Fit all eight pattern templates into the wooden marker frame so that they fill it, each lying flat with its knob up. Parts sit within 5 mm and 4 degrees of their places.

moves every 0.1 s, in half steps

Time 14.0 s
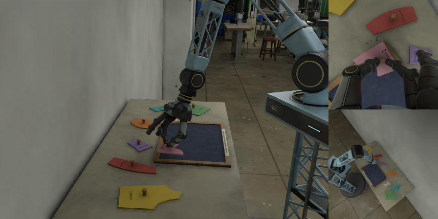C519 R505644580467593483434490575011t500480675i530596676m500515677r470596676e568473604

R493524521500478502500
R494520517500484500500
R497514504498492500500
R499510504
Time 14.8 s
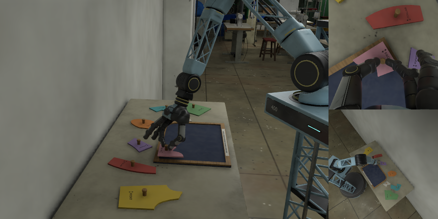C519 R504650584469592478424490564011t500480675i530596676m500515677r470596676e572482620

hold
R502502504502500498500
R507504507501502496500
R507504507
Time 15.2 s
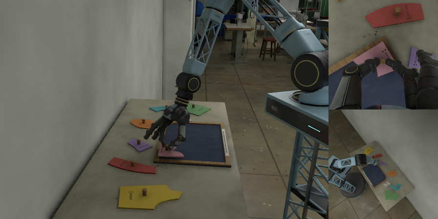C519 R504651585470593479424490565011t500480675i530596676m500515677r470596676e572483620

R507502507499502496500
R507502505499502496500
R507504505499502496500
R502506502502502498500
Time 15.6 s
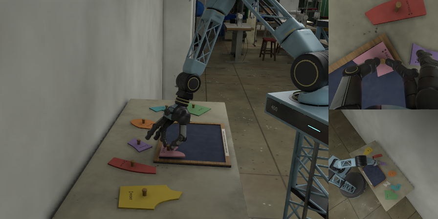C519 R506652586472594479425493566011t500480675i530596676m500515677r470596676e574484622

R500510500502500498500
R500512498
R500512500
R500508500
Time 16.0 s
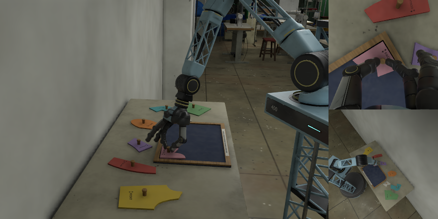C519 R506654586473594480425493566011t500480675i530596676m500515677r470596676e571485621

R500506498
R498502498
R496500497
R495500495
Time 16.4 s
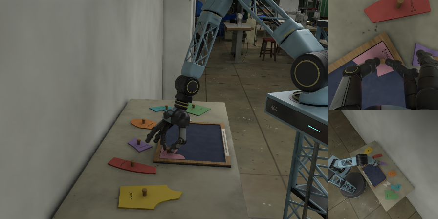C519 R505655586473594480425493566011t500480675i530596676m500515677r470596676e569485620

R496500497
R496502499498500502500
hold
R500504500498500502500
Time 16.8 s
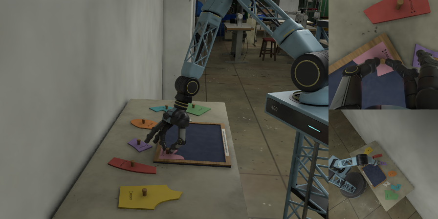C519 R505655585472594479425493566011t500480675i530596676m500515677r470596676e569486620

R500504500498500502500
hold
hold
hold
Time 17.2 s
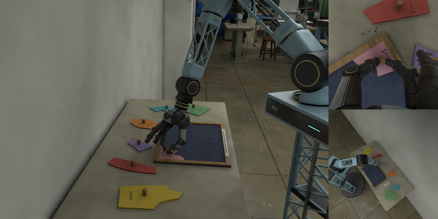C519 R505655585471593478425492566011t500480675i530596676m500515677r470596676e569486621

Rt500507498i500499500m500491497
R500500500t500499500i500501500m500499500
Ri500501500m500501500
hold
R500500500t500500499i500499500m500501500
R500496500t500499500m500501500
R500492500t500495500i500502499m500505500r500502499
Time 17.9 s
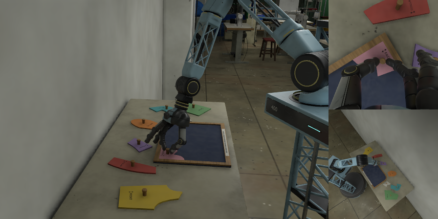C519 R505655585471593478425492566015t500478675i530596676m500517677r470596676e570486621

R500486500t500493500i500515492m500508500r500515492
R500474500i500520488r500520488
R500460498t500498501i500519487m500504501r500519487
R496454488500498502500i500514489m500502501r500513489
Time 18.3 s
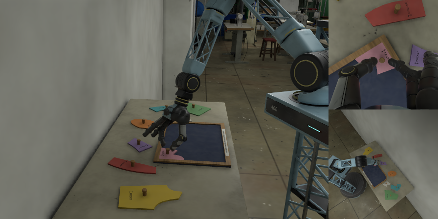C519 R505650585471593478425492566029t500472675i530614666m500524677r470614666e575483623

R492456473500492502500i500509492r500509492
R486468451500486500500i500506495r500506495
R480476436500482500500r500504497
R473488417498478500500
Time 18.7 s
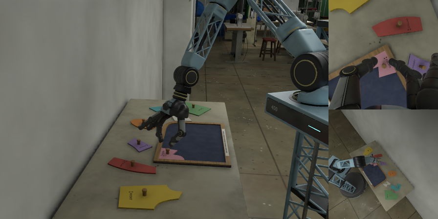C519 R502643576473593476420492559029t500473676i530624657m500525678r470624657e577481622

R472494405498474502500e461520491
R471500401500472502500e450524486
R471500399500472502500e447526483
R469500397498472502500e447530483
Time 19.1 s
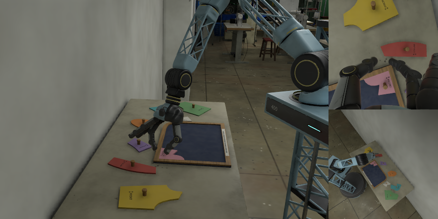C519 R496642556477593471410491542029t500473676i530625657m500525678r470625657e567485618

R471500399498472500500e447532483
R471498399500472500500e445534481
R469498397500472502500
R469498399498472502500
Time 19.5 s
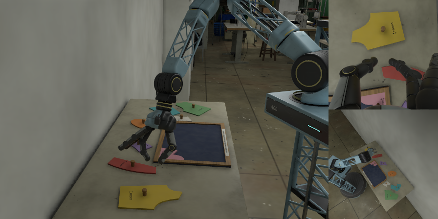C519 R491642537482593468404491526029t500473676i530625657m500525678r470625657e555492614

R471500403498472502500
R475504414498476502500e451544480
R478508426498480502500e455542482
R483512446498486502500e466534484
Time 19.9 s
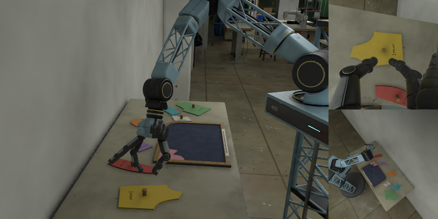C519 R485643516488593464401490505029t500473676i530625657m500525678r470625657e545501609

R489512465500490500500
R494510483
R499508494
R500506500
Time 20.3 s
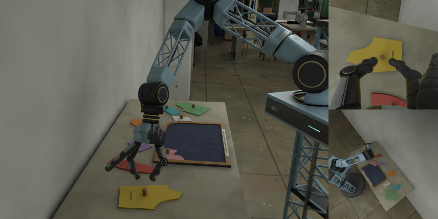C519 R483645511490593463401490501029t500473676i530625657m500525678r470625657e541505607

hold
R500502500
hold
hold
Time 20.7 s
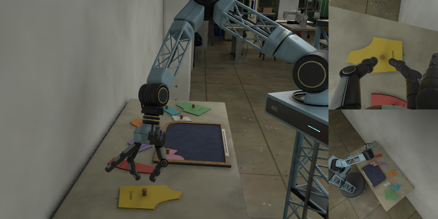C519 R483646511490593463401490501029t500473676i530625657m500525678r470625657e541505607

hold
R502512500
R502524498
R501534494498500500500
R499536494
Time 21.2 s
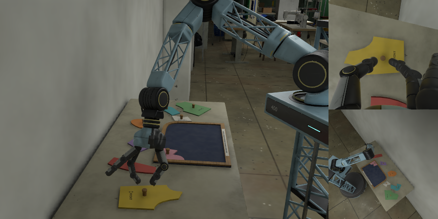C519 R483650510490592463401490501029t500473676i530625657m500525678r470625657e539507605

R499536496
R497530494500502502500e484514488
R498522496e489510491
R500512498e493504493
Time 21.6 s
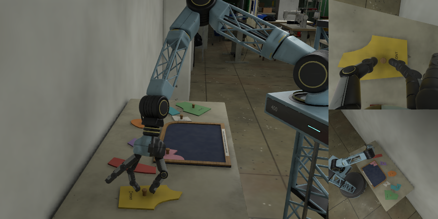C519 R483657509489592463401489502029t500473676i530625657m500525678r470625657e535511603

R500506498e495500495
Re498498496
hold
Rt500503500m500498500
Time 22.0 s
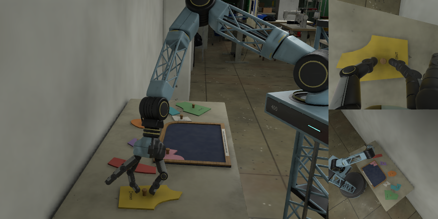C519 R483657509489592463401489502029t500473676i530625657m500525678r470625657e535511603

Rt500506500m500495500
Rm500495500
Rt500506500m500495500
Rt500506500m500495500
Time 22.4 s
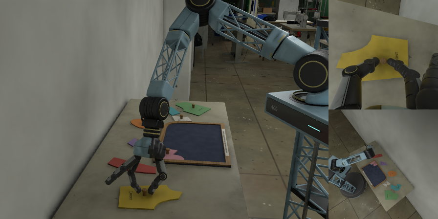C519 R483657509489592463401489502019t500478676i530625657m500520678r470625657e535511603

Rt500506500m500495500
Rt500501500m500498500
Rt500505498i500499501m500491497r500498502
Rt500510495i500495504m500483493r500493506
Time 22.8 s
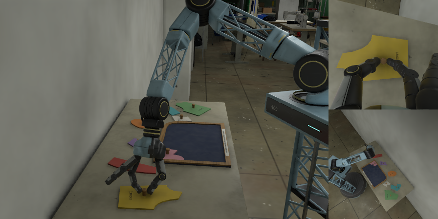C519 R483657509489592463401489502014t500481677i530624657m500518679r470624657e535511603

Rt500515493i500492507m500477489
Ri500493506m500478490r500492506
Rt500515494i500492506m500478490r500492506
Ri500491506r500492506
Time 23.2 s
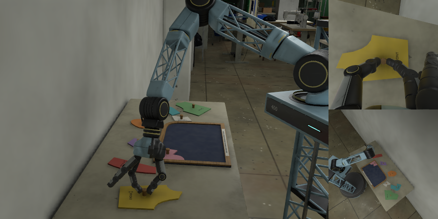C519 R483658509489592463401489502011t500482676i530614666m500517678r470614666e535511603

Ri500493505r500492505
Ri500492505r500492505
R500496500i500492505r500492505
R500490500r500492505
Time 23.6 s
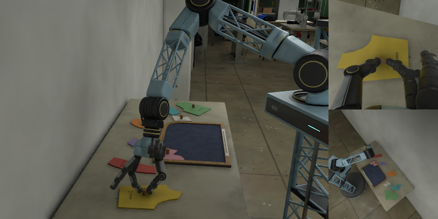C519 R483657509489592463401489502011t500482676i530604672m500517678r470604672e535511603

R500480502i500495503r500493504
R505466505500504500500
R509454509500510500500
R514450512500518500500
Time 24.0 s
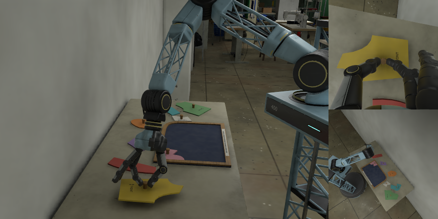C519 R484651510488592463401489505011t500482676i530601674m500517678r470599675e538504603

R518454518500526498500
R523464523500532498500
R526474527500534498500e529410426
R523486523500530500500e521422415
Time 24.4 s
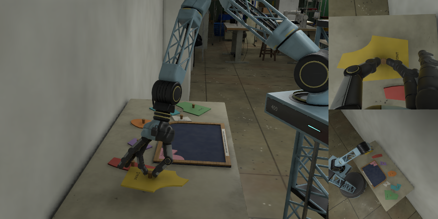C519 R488643516479592467405489530011t500482676i530601674m500517678r470599675e545486591

R520498518500524500500
R518502514500522498500
R516500514502522498500
R516500518502522498500
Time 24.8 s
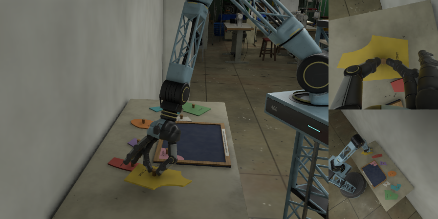C519 R492643519474592470411490545011t500482676i530601674m500517678r470599675e546475572

R517500520502524500500e508468406
R519500522502526500500e507474416
R521498524502532500500e510476420
R526500527502538500500e510480422
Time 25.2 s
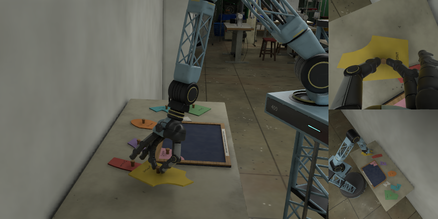C519 R495643523470592475420490560011t500482676i530601674m500517678r470599675e548469555

R526500531502540500500e512484422
R526500531502540500500
R528500529502538500500
R528500529502538500500
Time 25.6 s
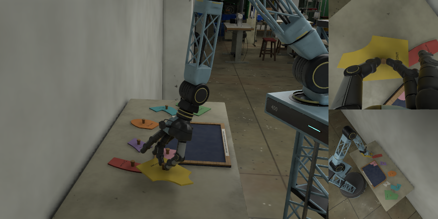C519 R500643529464592485441490580011t500482676i530601674m500517678r470599675e550466542

R526500531502540500500
R528500529502540500500
R528500529502540500500
R526500529502540500500
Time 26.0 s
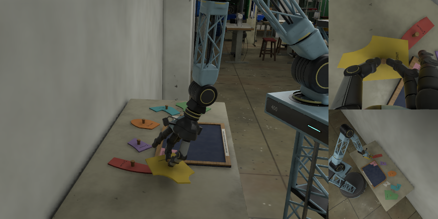C519 R505642536461592496466490593011t500482676i530601674m500517678r470599675e552465533

R526500529502540498500
R528500529502538498500
R528500529502538500500
R526500529502540500500
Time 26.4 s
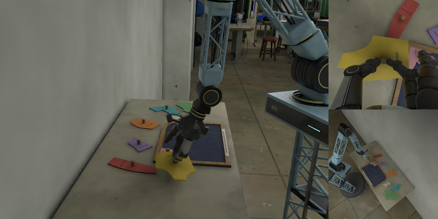C519 R511642543461592507494490599011t500482676i530601674m500517678r470599675e554465526

R526500527500540500500
R526500527500540500500
R526500529502540500500e505506459
R526500529502540498500e505506457
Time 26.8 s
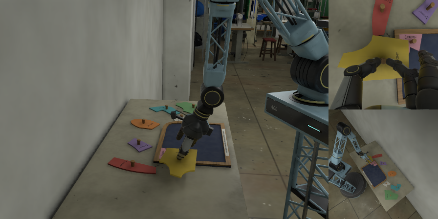C519 R517642550465592519526490596011t500482676i530601674m500517678r470599675e555465521

R526500529502538500500e503506463
R526500529502538500500e504508467
R524500529502540500500e504508467
R524500529502540500500e502508467
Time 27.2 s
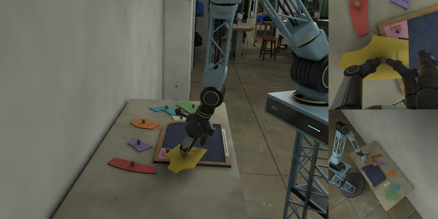C519 R521642555471592527549490587011t500482676i530601674m500517678r470599675e555466515

R524500529502540500500e502510466
R524500531500540498500e502512466
R524500529500540498500e501512464
R524500529502538500500
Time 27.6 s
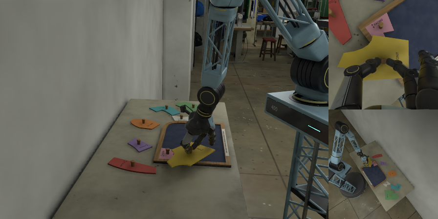C519 R527643562480592533572491569011t500482676i530601674m500517678r470599675e555468509

R524500529502538500500
R524500529502540500500
R524498531502540500500
R524498529502538500500
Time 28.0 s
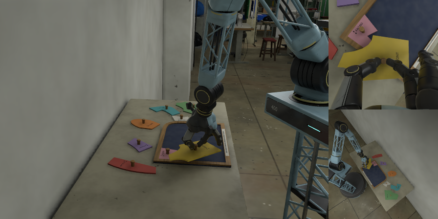C519 R532642569492592538590491542011t500482676i530601674m500517678r470599675e555471503

R524500531502538500500
R522500531502540498500
R524500531500540498500
R524502529500540500500
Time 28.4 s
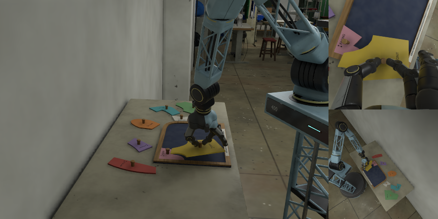C519 R537642574502592539598490518011t500482676i530601674m500517678r470599675e552477495

R524508533502538500500
R522514531502538500500
R521522525502534500500
R519528524500528500500
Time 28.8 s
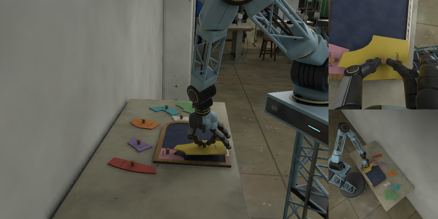C519 R542646581513592537599491489011t500482676i530601674m500517678r470599675e546486492

R512526517500520500500
R507518509500512498500
R504512503500506498500
R502508502500502500500
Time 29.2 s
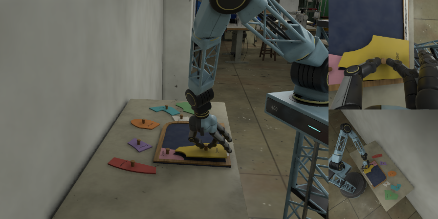C519 R544650583517592536598490481011t500482676i530601674m500517678r470599675e541491494

hold
R500502500
hold
hold
hold
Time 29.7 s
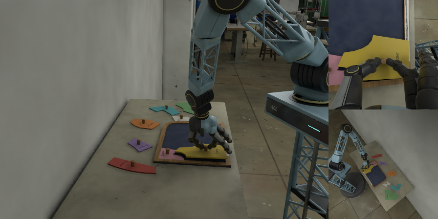C519 R544651583516592536598490481011t500482676i530601674m500517678r470599675e540492495

hold
R495498493507498505500
R488498485513496510500
R492498485513496508500
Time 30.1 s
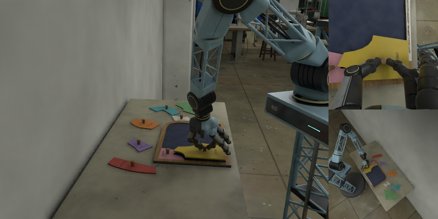C519 R542651581512590541598496482011t500482676i530601674m500517678r470599675e542491492

hold
R498506500502500502500
R500510502
R500508500
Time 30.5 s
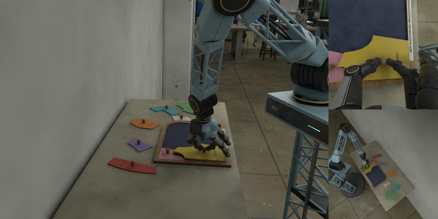C519 R542652581511590543598497482011t500482676i530601674m500517678r470599675e542492490

R500504498
R501502496
R503500496
R503500496
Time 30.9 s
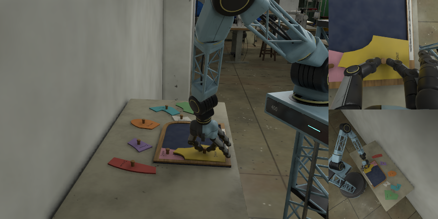C519 R542653580511590543598497482011t500482676i530601674m500517678r470599675e542493491

R503502496498500498500
R502504498496500497500
R502506500496500497500
R500506502496500497500
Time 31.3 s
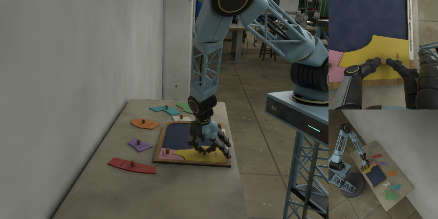C519 R542654580512590541598495482011t500482676i530601674m500516678r470599675e541493491

R500506502496500497500
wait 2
Rt500510496m500483493r500499500
Rt500504499m500494498
Rt500499500m500501500r500501500
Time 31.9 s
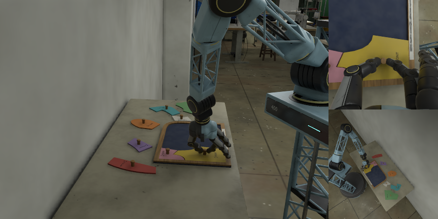C519 R542654580513591540598493482012t500482676i530601674m500517678r470598675e540493493

R500500500r500501500
R500498500t500499500m500501500
R500496500
R502488500t500497500m500502500
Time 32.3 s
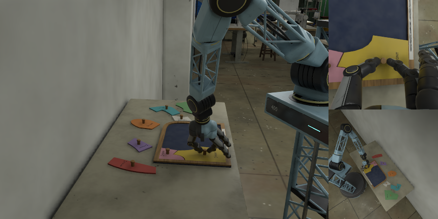C519 R542654580513591540598493482015t500480676i530601674m500519678r470599675e540493492

R502476500t500492500i500508495m500506500r500508495
R500460500t500491500i500514491m500506500r500514491e529480476
R498452502t500494500i500514491r500519487e537476471
R495454509500496500500t500498500i500514490r500516489
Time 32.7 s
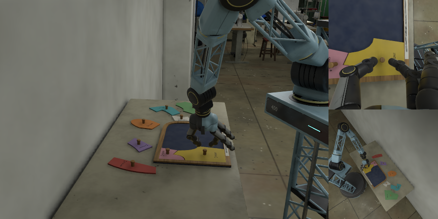C519 R542645580513591539598493483029t500472676i530614666m500525678r470614665e546489488

R490464515500488500500i500511491r500512491
R483480526502480500500i500508493r500507494
R478494531502474500500
R474502536500470500500i500505496r500503497
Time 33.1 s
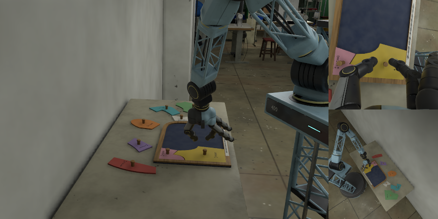C519 R538642586507591541600493498029t500472676i530621660m500525678r470621660e548483494

R471500542500468500500r500505496
R471500542500468500500i500503497
R473498538500468500500r500503497
R473498538498468500500
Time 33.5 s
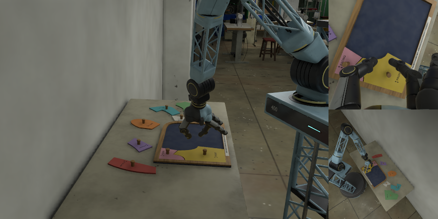C519 R533642594498591542597492522029t500472676i530624657m500525678r470625656e545476514

R473498540498468502500e503466619
R471498540500468502500e507470616
R471498540500468502500e510476612
R471500542500466502500e514482607
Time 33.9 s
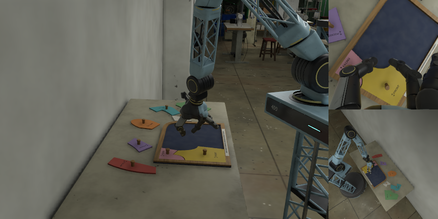C519 R526642603488590541590492544029t500472676i530625657m500525678r470625656e546470536

R469500544498466502500e518486607
R470498546498464500500e521488604
R470498546498464500500
R468500548498462502500
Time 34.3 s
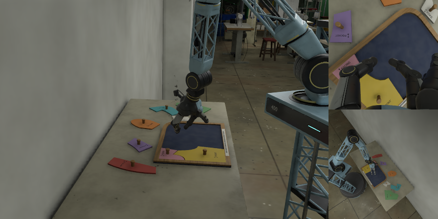C519 R521642611480591537577491563029t500472676i530625657m500525678r470625656e549468556

R468500548498462502500
R466498551500462502500
R466498549500462502500
R468500546498462502500
